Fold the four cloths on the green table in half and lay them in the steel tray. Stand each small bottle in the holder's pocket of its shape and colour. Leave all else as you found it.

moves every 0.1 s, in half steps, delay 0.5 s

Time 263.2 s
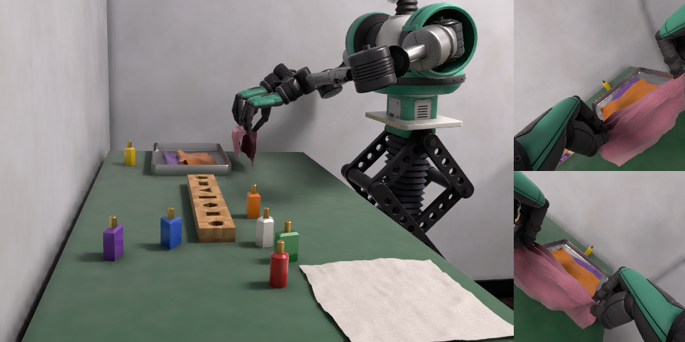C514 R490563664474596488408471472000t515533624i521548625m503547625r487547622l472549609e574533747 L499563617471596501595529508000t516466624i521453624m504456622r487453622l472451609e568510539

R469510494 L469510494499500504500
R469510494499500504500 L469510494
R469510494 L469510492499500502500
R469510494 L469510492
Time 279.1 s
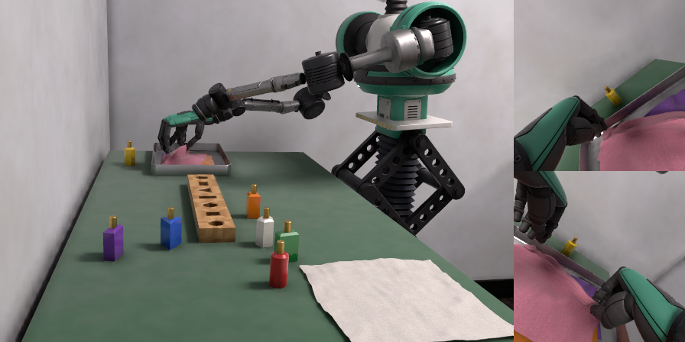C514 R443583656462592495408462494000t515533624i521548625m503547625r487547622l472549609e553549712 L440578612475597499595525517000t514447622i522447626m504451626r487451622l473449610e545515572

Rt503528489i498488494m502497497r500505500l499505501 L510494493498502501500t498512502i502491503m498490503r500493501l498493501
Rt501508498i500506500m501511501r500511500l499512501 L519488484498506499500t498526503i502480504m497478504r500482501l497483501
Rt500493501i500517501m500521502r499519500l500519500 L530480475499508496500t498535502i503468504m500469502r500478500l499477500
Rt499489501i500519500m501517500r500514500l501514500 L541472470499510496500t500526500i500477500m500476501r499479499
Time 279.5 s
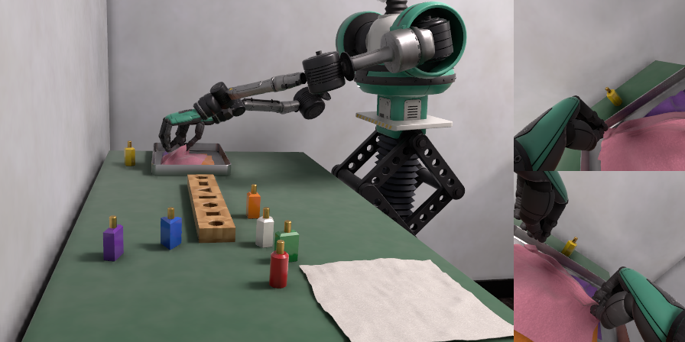C514 R443583656462592495408462494000t515533624i521548625m503547625r487547622l472549609e553549712 L441577612474597499595526517000t514452621i523450626m504453624r487449622l473447610e545515570

Ri499516500m501512499r501509500l501507499 L547472468499510496500i498486499m501488499r500488499l501489499
Rt500495500i499507500m501504499r501505500l501505499 L547474468498510494500t501504500i498493498m501496498r501493499l502493499
Rm500501500 L547476466500508494500i498498498e522476436
R500498500i500499500 L547478466500506494500t501499501i498502498m501500499
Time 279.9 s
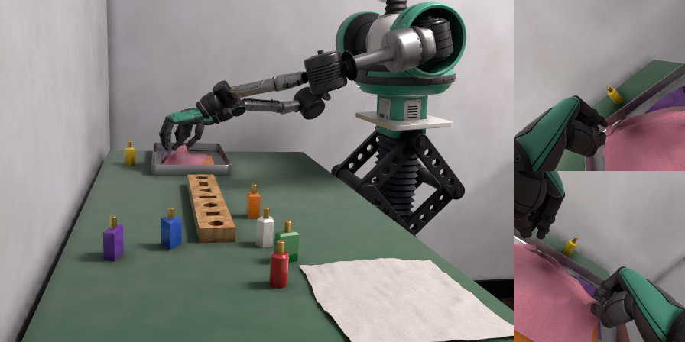C514 R443583656462592495408462494001t516536623i522552625m504554626r487555622l471557610e553549712 L443576610475597498596525514016t512468623i525437629m501438628r487437623l470436611e545514566

R500488500t500499500i500499500 L548484464500504494500m501500500
R502478499 L550488463
R505468496 L550490463501502496500t501500501
R508464492 L550490463t502499501i499501499
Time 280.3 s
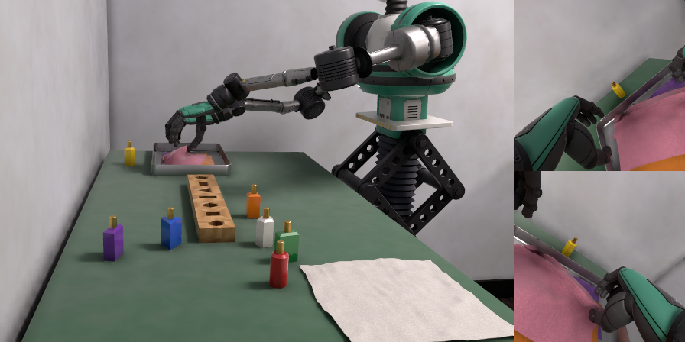C514 R443583656462592495408462494028t515526624i521569625m504569625r488568622l472570609e553549712 L453570603477597499597523507054t513487623i524417628m502420626r487421622l472420610e549511551

R511466489500494494500 L549490461501500496500t501499501
R514470484501490487500 L549492461
R516474481502488485500 L548490462499502496500e540484458
R519480478502486485500 L549490461499502496500e543482459
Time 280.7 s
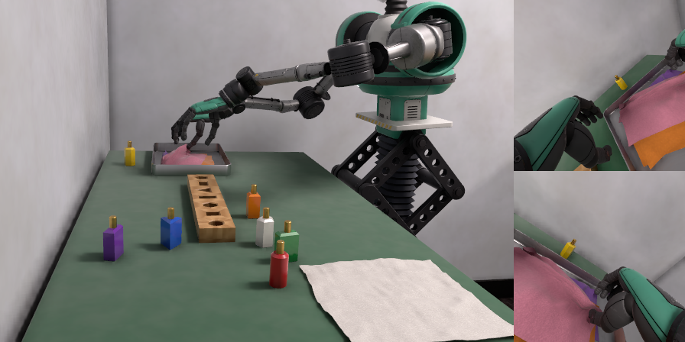C514 R444580656462592495408462494028t515525624i521568625m504569626r488569622l472571609e552549712 L464567596480598500598520504052t514486623i522420626m504420626r488420621l473419609e556508538

R519484472502486485500 L550490463501500496500e544484463
R518486468502488485500 L550492463501500496500
R517490464503490487500 L548490462501500496500
R514494461504494491500 L549492461501502496500
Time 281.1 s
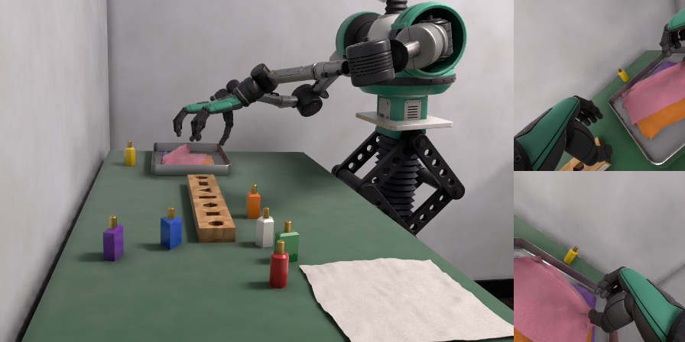C514 R446573653468594493406467489029t515525624i521568625m504568626r488569622l472571609e551547713 L475565588482598500598518504050t515486624i521421625m504420626r488420621l473419609e564506528

R513494457504496493500 L550490463
R512494453502498493500 L550490463501500496500
R509498452502498493500 L550490463501500496500
R509500450502498493500 L549490461
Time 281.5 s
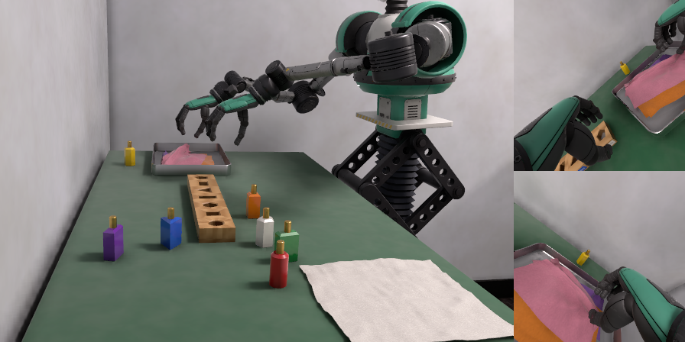C514 R451570647479598493405478480029t515525624i521568625m504568626r488569622l472571609e547544712 L486562580485599501599515503050t515486624i521421625m504420626r488420621l473419609e574503520

R509500450504498493500 L549492461499502496500
R509498450504498493500 L548492462
R509498450502498493500 L548490464501500496500
R509498450502498493500 L550490463501500496500
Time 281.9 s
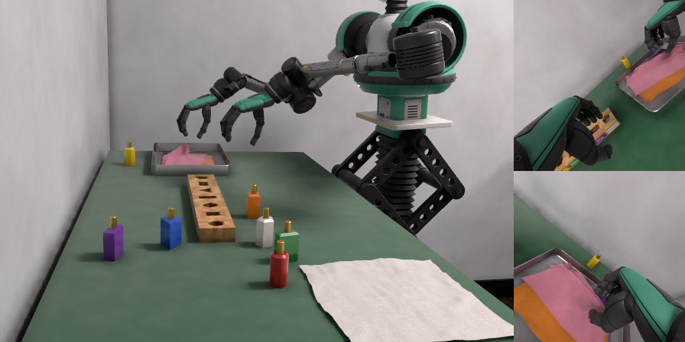C514 R454569637485599495404484477029t515525624i521568625m504568626r488569622l472571609e544543706 L496560572487599501599513503050t515486624i521421625m504420626r488420621l473419609e585501513

R509498450503498495500 L550490463501500496500
R509498450503498495500 L548490464501500496500
R507500459503498495500 L540492470
R505500472e488490480 L527494478499502498500
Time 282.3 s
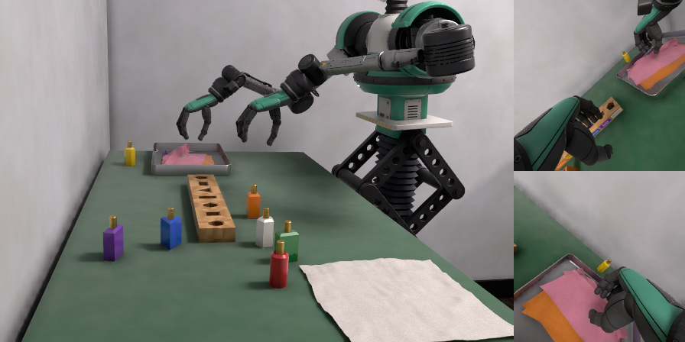C514 R455569626491600497404490475029t515525624i521568625m504568626r488569622l472571609e540542697 L507558563489599501599511502050t515486624i521421625m504420626r488420621l473419609e599498508

R501498487501500498500 L514498490
L503498497
R500498500 L500498500
hold
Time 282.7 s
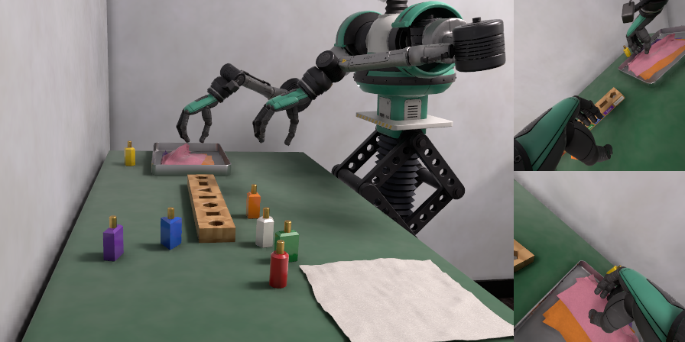C514 R458569616495600499404495473029t515525624i521568625m504568626r488569622l472571609e538541688 L518556556491600502600509502050t515486624i521421625m504420626r488420621l473419609e613495507

hold
Rt500496501i500506501m500496498r500499499
Rt500485502i498518502m500483486r500488493l501494499
Rt500473501i496529500m501475467r501474476l505478489
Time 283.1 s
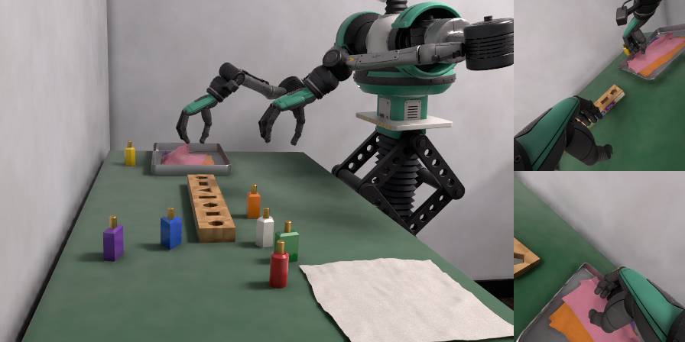C514 R458569613497600500404497473029t515525624i521568625m504568626r488569622l472571609e536539685 L520556554492600502600508501050t515486624i521421625m504420626r488420621l473419609e619494507

Rt500469498i495527498m502482461r502473456l507468471
Rt500477497i496519496m502493466r501484458l505476461
Rm501500482r500497473l501491465
Rm500500492r500500491l500499482
Rm500500497r501500497l501500494
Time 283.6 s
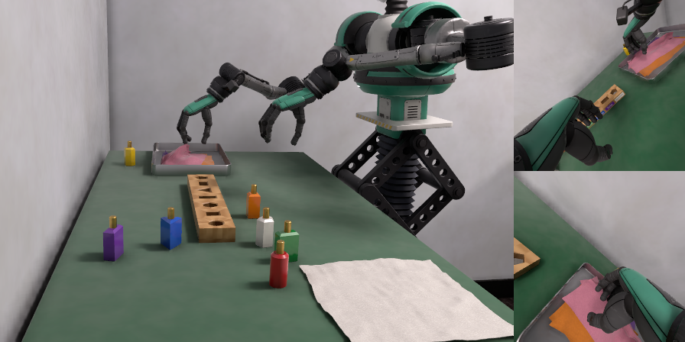C514 R458569613497600500404497473038t515516626i520581627m504556616r488561617l473567608e536539685 L520556554492600502600508501050t515486624i521421625m504420626r488420621l473419609e619494507

R500500500t500502500i500498500r501501496l501500496
R496504495500502500500t500508501i500493500
R494508487500506500500t500513501i500491500r500501498
R490512480499512498500t500515501i500493499
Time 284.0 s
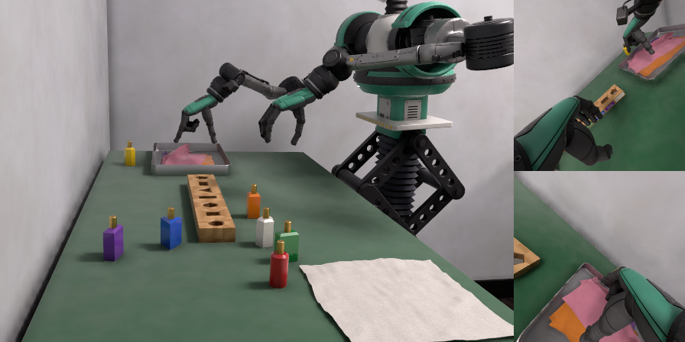C514 R458569613497600500404497473069t515488623i515601625m506544576r489539570l478539564e536539685 L520556554492600502600508501050t515486624i521421625m504420626r488420621l473419609e619494507

R487514477499516498500t500513500i500491499
R487518475499516498500t500513500i500489500
R489520474501516498500t500506500i500494500
R491520475501514498500t501518499i501483499m500500497r500500498l500501498
